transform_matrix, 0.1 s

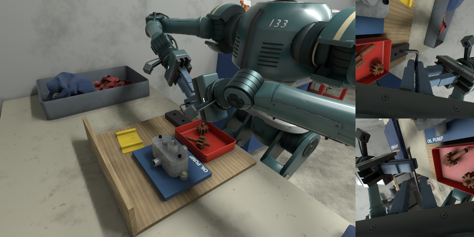R 332 -27 193, -2 86 -50, -1 -50 -86, 20. L 360 8 178, 1 -86 -51, 0 -51 86, 4. Base. Camera 652 432 432, -44 -74 -51, -86 51 1
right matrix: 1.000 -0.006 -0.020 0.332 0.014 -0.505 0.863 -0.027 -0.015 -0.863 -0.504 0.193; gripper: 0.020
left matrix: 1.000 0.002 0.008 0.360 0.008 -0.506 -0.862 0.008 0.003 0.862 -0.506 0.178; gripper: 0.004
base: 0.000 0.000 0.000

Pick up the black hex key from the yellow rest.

right matrix: 1.000 -0.006 -0.019 0.332 0.013 -0.504 0.863 -0.027 -0.015 -0.864 -0.504 0.193
left matrix: 1.000 0.002 0.008 0.360 0.008 -0.507 -0.862 0.008 0.002 0.862 -0.507 0.178; gripper: 0.000
base: -0.005 0.005 0.045
